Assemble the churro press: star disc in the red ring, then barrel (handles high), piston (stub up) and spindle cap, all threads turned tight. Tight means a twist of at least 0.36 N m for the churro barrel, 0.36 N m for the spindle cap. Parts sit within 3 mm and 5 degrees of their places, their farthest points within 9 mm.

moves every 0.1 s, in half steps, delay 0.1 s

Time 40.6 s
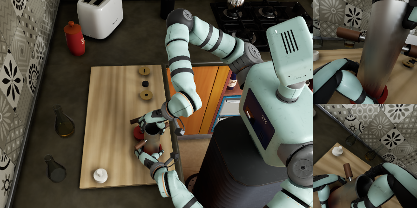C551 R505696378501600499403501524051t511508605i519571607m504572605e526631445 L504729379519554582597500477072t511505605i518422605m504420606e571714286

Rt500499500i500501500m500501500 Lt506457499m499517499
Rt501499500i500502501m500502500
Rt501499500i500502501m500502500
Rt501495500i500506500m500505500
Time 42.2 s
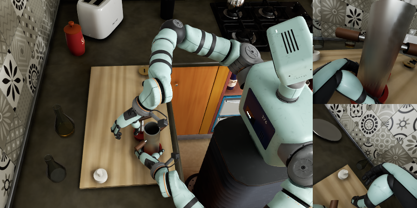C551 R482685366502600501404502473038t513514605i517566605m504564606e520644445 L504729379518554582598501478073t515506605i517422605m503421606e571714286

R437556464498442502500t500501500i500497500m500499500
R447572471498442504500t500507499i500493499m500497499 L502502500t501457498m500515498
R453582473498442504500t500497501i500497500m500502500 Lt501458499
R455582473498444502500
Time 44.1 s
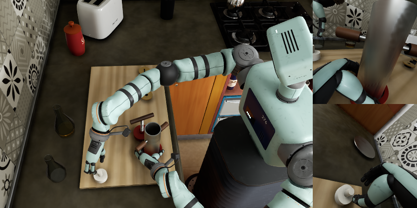C551 R459712353500600499454499411032t513517605i518562606m504562605e517675428 L504729378518554582598501479072t513506605i518423606m504421606e571714286

R504546496 Lt500458499
R504540500
R502522504
hold
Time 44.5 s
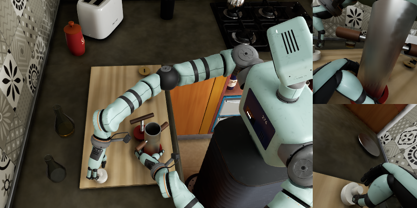C551 R459722352500600500455500411032t513517605i518562606m504562605e518680427 L504729378518554582598501479072t513506605i518422605m504421606e571714286

R502498502 Lt501457499
Rt500503500i500496500m500497500
Rt500509500i500491500m500492500
Rt500512500i500488500m500488500
Rt500507499i500495499m500498500
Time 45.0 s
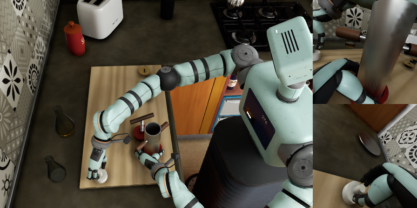C551 R459723352500600500455500411026t513520605i518558606m504559605e518680426 L504729378518554582598501479072t513506605i518422606m504421606e571714286

Rt500501500i500497500m500499500
Rt500501500i500498500m500498500
Rt501511497i500491498m500494499
Rt502517494i499488495m500493497
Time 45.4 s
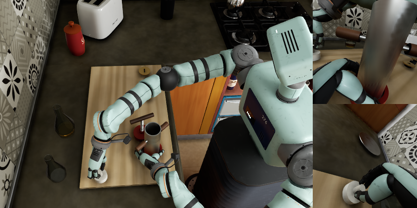C551 R459723352500600500455500411015t513526605i518552606m504554605e518680426 L504729378518554582598501479071t513506605i518422606m504421606e571714286

Rt501513495i499491496m500496498
Rt501514495i499490496
Rt502517494i500487496m500496499
Rt502518493i500486495m500495498
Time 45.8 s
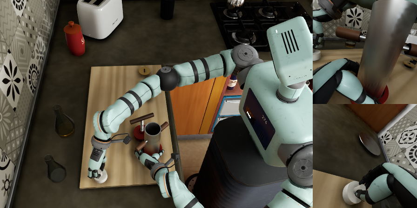C551 R459723352500600500455500411010t513528604i517551605m503550604e518680426 L504729378518554582598501479071t513505605i518422606m504421606e571714286

Rt502519493
R504492502t502518494m501494498
R506472504t502515495i498489496m501495498
R510446506500498500500t502513495i498490496
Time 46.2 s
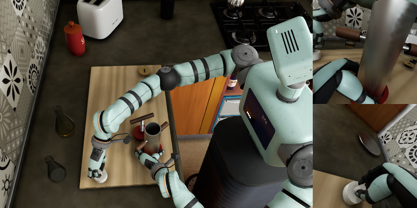C551 R459723352500600500455500411008t512529604i519549605m503551605e518680427 L504729378518554582598501479072t513506605i518422605m504421606e571714286

R522422515500494500500t502513496i498491497
R533408523500492500500m500495498
R541402527500492500500t502514495i499490496e491452544
R543402527500490498500e497448542
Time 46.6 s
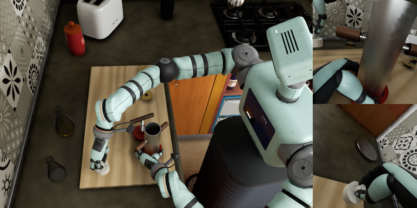C551 R463708354500600500458500409009t512529604i517550605m503551605e516674433 L504729378518554582598501478072t513505605i518422605m504421606e571714286

R543402527500490498500
R545404529500490498500
R555414533500490498500t502513496 L502502502
R565428540500490498500 Lt502458499
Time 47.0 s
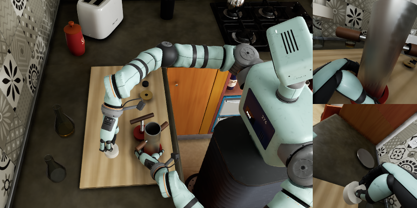C551 R473687360500600500465500406009t512529604i517550605m503550605e516662443 L504729378518554582598500478071t513505605i518422606m504421606e571714286

R577452548500490500500
R587476554500490500500
R591490556500490498500t502513496i500491497m501496499
R587496554500490496500
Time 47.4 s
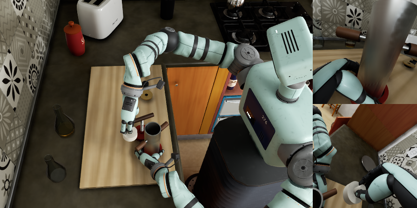C551 R489676370499600500472499404009t513528604i517550605m503550605e518657457 L504729378518554582598501478072t513506605i518422605m504421606e571714286

R569502542500492496500
R547504527500494498500
R524502513
R508498504
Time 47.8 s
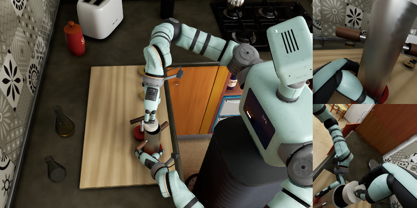C551 R504677379499600499477499403009t513529604i518550605m503550605e521657470 L504729379518554582598501478072t514506605i518422606m504421606e571714286

hold
hold
hold
hold
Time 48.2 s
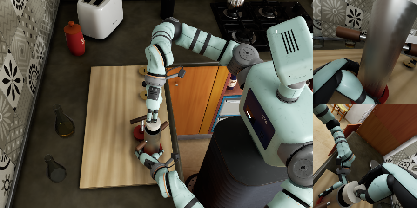C551 R505677379500600500478499402009t513529604i518550605m503550605e521657470 L504729379518554582598501479071t514505605i518422606m504421606e571714286

hold
R500498498
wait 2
R502496500
hold
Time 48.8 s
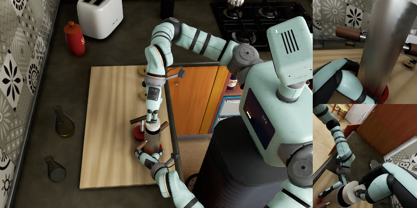C551 R505677379500600500478500402009t513529604i518550605m503550605e521657470 L504729379518554582598501479071t514505605i518422606m504421606e571714286

R502504502500500502500
R504516504500500504500
R504524504498500506500
R502526502
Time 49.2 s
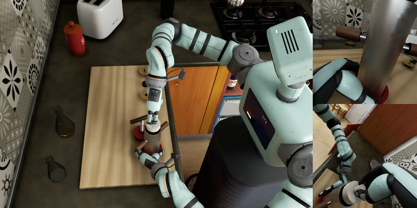C551 R506680379498600499478499402009t513529604i518550605m503550605e521658471 L504729379518554582598501479072t514506605i518422605m504421606e571714286

R502526500
R502526500
R502524500
R502524500
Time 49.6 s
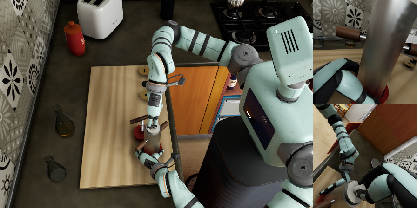C551 R506686379497600499478498403009t513529604i518550605m503550605e521662472 L504729379518554582598501479072t514506605i518422606m504421606e571714286

R502524500t501512496m500495497
R500524500
R500518502t501506498i499495499m500498499
R502506502t500501500i500501500m500500501
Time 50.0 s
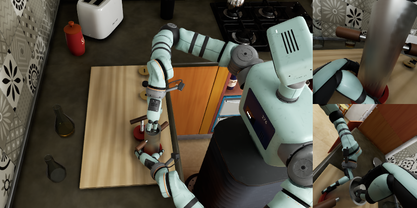C551 R505692379497600499478498403009t513529604i518550605m503550605e521666473 L504729379518554582598501479071t514505605i518422606m504421606e571714286

Rt500499500m500501501
Rt500499500i500501500m501502500
Rt500498500i500502500m501503500
Rt500498500i500503500m500503500
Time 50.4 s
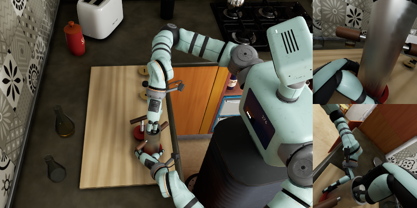C551 R506692380497600499478498403013t513526605i518552606m503552606e521666473 L504729379518554582598501479072t514506605i518422605m504421606e571714286

Rt500496500i500504500m500504500
hold
hold
R502498500 Lt500459499
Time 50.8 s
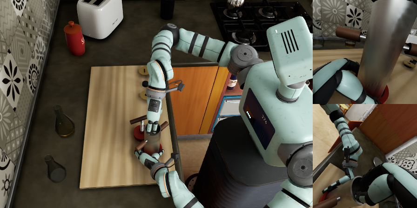C551 R505692380497600499478498403020t513523604i518556606m503556606e521666473 L504729379518554582598501479072t514506605i518422605m504421606e571714286

hold
Rt500498500
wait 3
R502470500
R498446506498502498500t501495501i499502500m500502500
R483452532492514488500t500491500i499508499m500508499
